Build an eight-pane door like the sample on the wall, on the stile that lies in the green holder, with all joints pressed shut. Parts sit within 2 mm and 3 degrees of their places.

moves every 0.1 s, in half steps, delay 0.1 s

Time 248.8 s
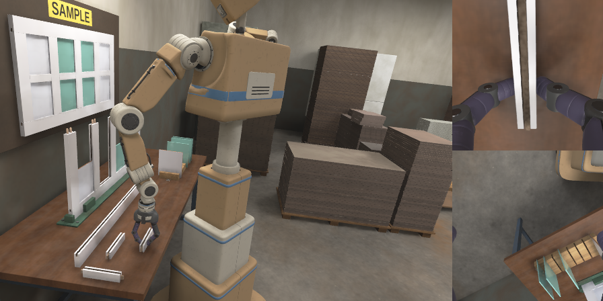C518 R557540678500600500437500423126t500426646i500574647e508464660 L439678490500600500600500495011t500513645i500485645e424554479

Lt500471483
hold
L500496500
L500484500e486490500
L500466498
L500442498
L500420498500500498500
L503406496500498498500
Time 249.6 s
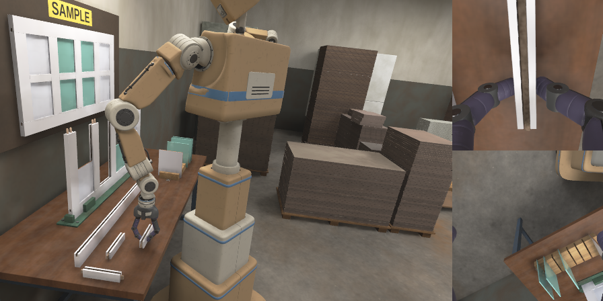C518 R557540678500600500437500423126t500426646i500574647e508464660 L439671489500600500600500495011t500513645i500485645e420549476

L504400488e465426452
L508394475500496500500e476420444
L514386460500494500500e490410432
L518378446500492500500e504396424
L519378442500492500500
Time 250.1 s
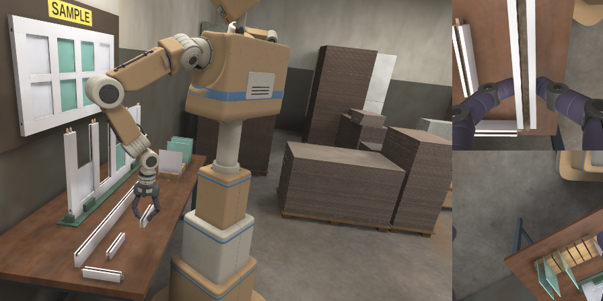C518 R557540678500600500437500423126t500426646i500574647e508464660 L440645485500600499600500498011t500513645i500485645e413529461

L516388448502492500500
L513404455500492500500
L511426465
L507454481500498500500
L504478490
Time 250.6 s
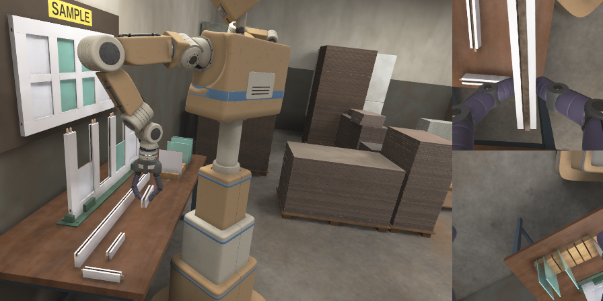C518 R557540678500600500437500423126t500426646i500574647e508464660 L443619473500600499600500505011t500513645i500485645e418504446

L503492496
hold
hold
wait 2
B502497498
B509488490
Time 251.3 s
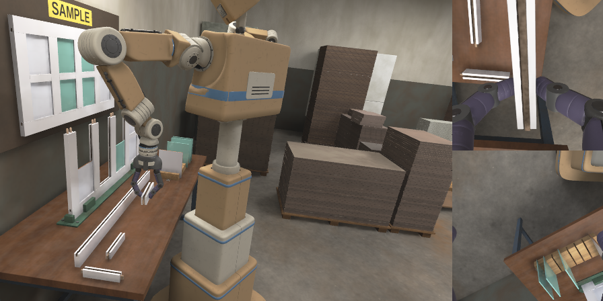C518 R557540678500600500437500423126t500426646i500574647e508464660 L444617471500600499600500505011t500513645i500485645e419501445

B519475481
B527464472
B531457467
B533455465
B531457467
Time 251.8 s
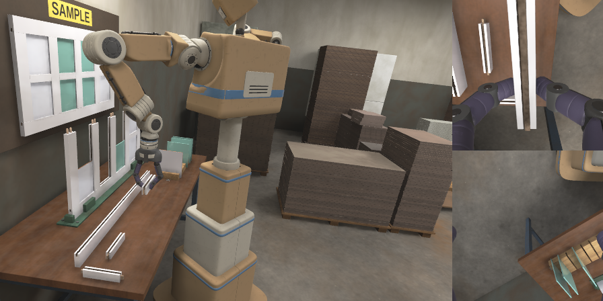C518 R567540691500600500431500427126t500426646i500574647e518465678 L439617493500600499600500498011t500513645i500485645e413501469

B525466474
B516479483
B509489491
B509491492
L500500494502498500500 B517484486
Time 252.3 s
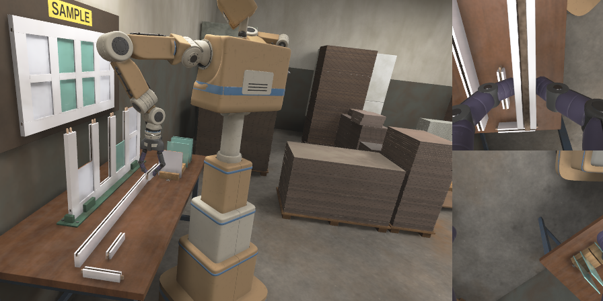C518 R580540705500600500426500433126t500426646i500574647e528464694 L436616518500600499599500490011t500513645i500485645e407501496

B528474478
B534466473
L505492516 B539462469
B538463469
B534467472
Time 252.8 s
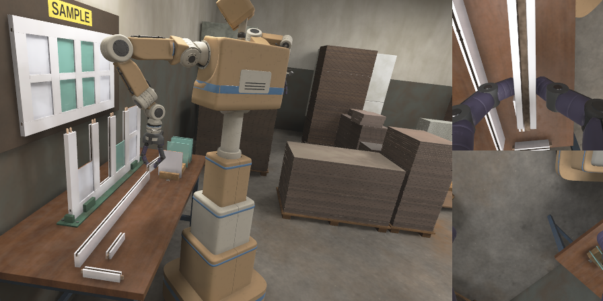C518 R589540720500600500421500439126t500426646i500574647e538465714 L431616545500600500599500483011t500513645i500485645e401501525

B526474478
B516484487
B508493493
B510493492
B519487486
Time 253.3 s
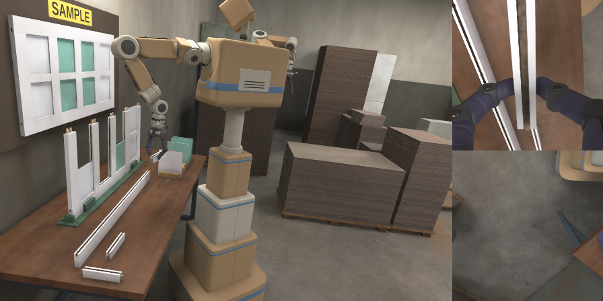C518 R599540730500600500417500445126t500426646i500574647e547464727 L429616566500600499597500476011t500513645i500485645e398500548

B528480480
Lt500472484i500543470 B535474475
B539471472
B540470470
B537473472
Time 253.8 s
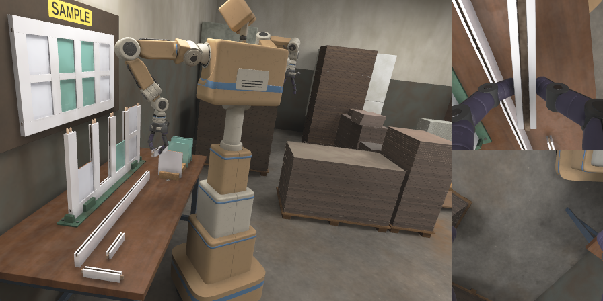C518 R607540742500600500413500451126t500426646i500574647e556464744 L426616592500600500595500469011t500513645i500485645e394501576

B531478477
B522484484
B511492492
hold
hold
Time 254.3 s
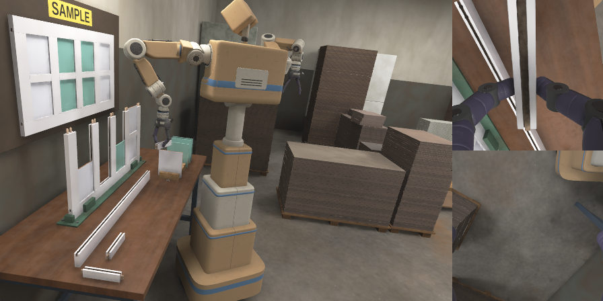C518 R617540753500600500409500458126t500426646i500574647e565464757 L425616616500600499593500462011t500513645i500485645e392500602

hold
hold
hold
hold
hold
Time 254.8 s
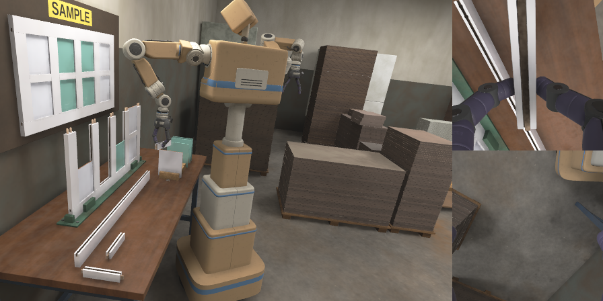C518 R616540752500600500409500458126t500426646i500574647e564464757 L425617615500600499593500462011t500513645i500485645e391500602

hold
hold
hold
L492490502500498500500
L481480506501494502500
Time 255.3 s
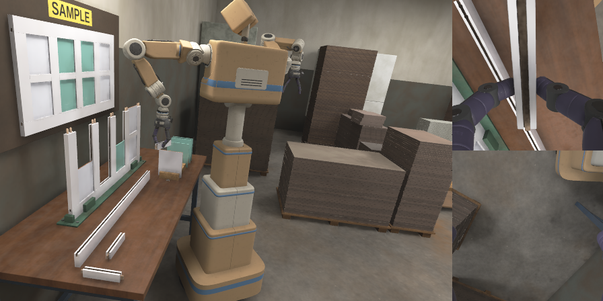C518 R616540752500600500409500458126t500426646i500574647e565464757 L425617615500600499593500462011t500513645i500485645e391500602

L464464511501490502500
L446450516501488502500
L428436518500486500500
L414424520498486501500
L408418521499486502500
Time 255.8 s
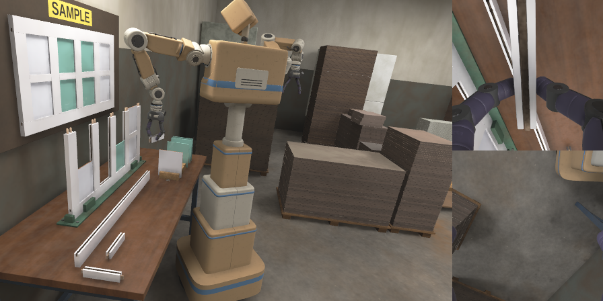C518 R616540752500600500409500458126t500426646i500574647e564464757 L413607618499600500595501470011t500513645i500485645e395487597

L406416522499486502500
L406418522500488500500
L408418521500488500500
L409420523501488502500
L407418524499488502500
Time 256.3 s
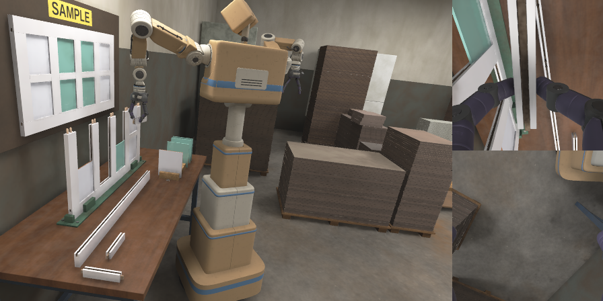C518 R616540752500600500409500458126t500426646i500574647e564464757 L389586624498600499598502482011t500513645i500485645e402472593

L413426522498490501500
L418436520500490500500
L434460518501492502500
L451484511501494502500
L470514505
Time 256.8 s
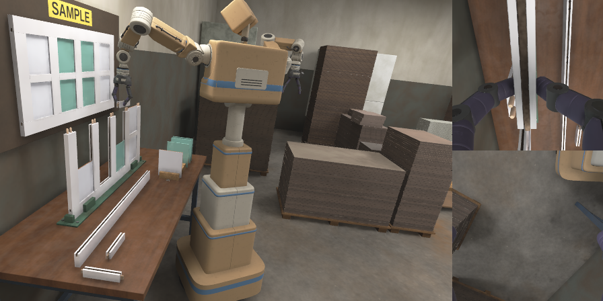C518 R616540752500600500409500458126t500426646i500574647e565464757 L366569630498600499600502491011t500513645i500485645e400470597

L482534501
L494536500
L500528500i500544469
L504512499
L504502499
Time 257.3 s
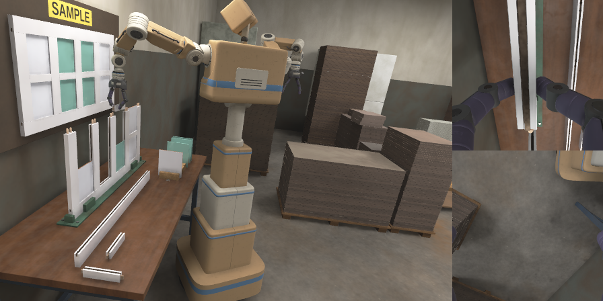C518 R616540752500600500409500458126t500426646i500574647e565464757 L361576630498600499600502492011t500513645i500485645e396476600

hold
hold
hold
hold
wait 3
L506500498
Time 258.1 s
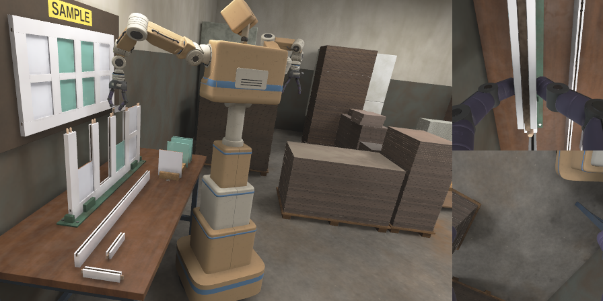C518 R616540752500600500409500458126t500426646i500574647e565464757 L361577630497600499600503492011t500513645i500485645e396476600

L506506498499500498500
L506512498
L504514499
L502508501
L503502503
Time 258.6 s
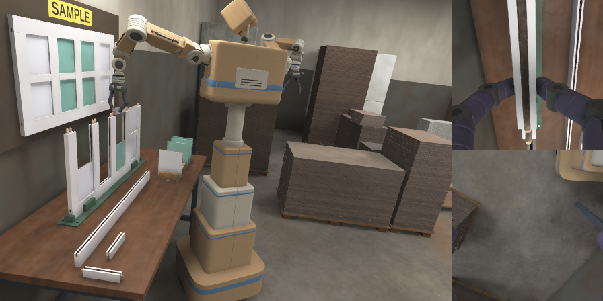C518 R616540752500600500409500458126t500426646i500574647e565464757 L362580630498600498600502492011t500513645i500485645e395478600

L504500501504500501500
L505502496508500500500
L503502495
L501502496
hold
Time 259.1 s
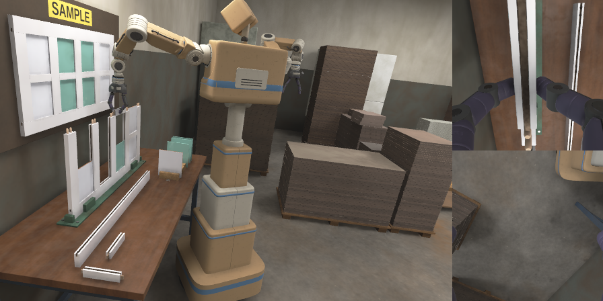C518 R616540752500600500409500458126t500426646i500574647e565464757 L362581630499600502600502492011t500513645i500485645e396478600

hold
hold
hold
L504498499
L502500499
L502502499
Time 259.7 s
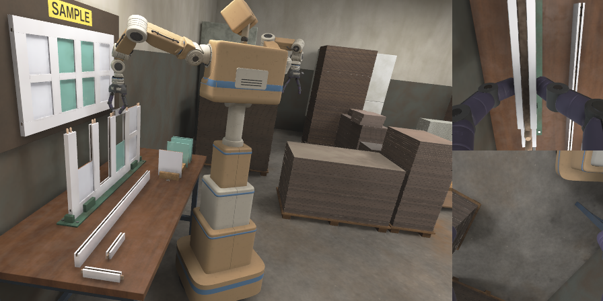C518 R616540752500600500409500458126t500426646i500574647e565464757 L362582630499600502600502492011t500513645i500485645e396478600

L502502499
L504502499
L504502499
hold
hold
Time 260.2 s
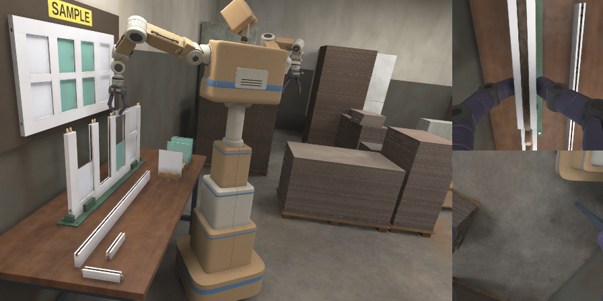C518 R616540752500600500409500458126t500426646i500574647e565464757 L361583631499600502600502492011t500513645i500485645e395479600

hold
L504508499
L504524499501498502500
L503548497499498502500
L501566498499498504500
L504582499
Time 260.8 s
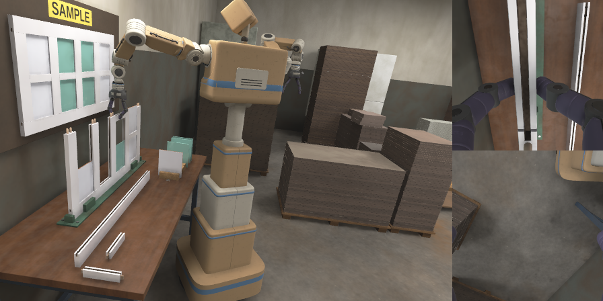C518 R616540752500600500409500458126t500426646i500574647e565464757 L362591630498600501600502493011t500513645i500485645e394482601

L504588499499500502500
L504594499
L504592499
L502576499
L504562499
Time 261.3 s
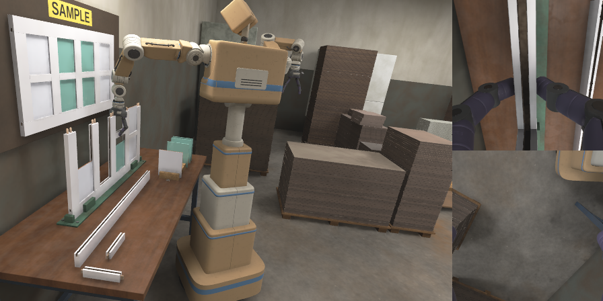C518 R616540752500600500409500458126t500426646i500574647e565464757 L361615630497600501600503494011t500513645i500485645e389498607

L504540499
L504526499
L502516499
L502512499
L502510499
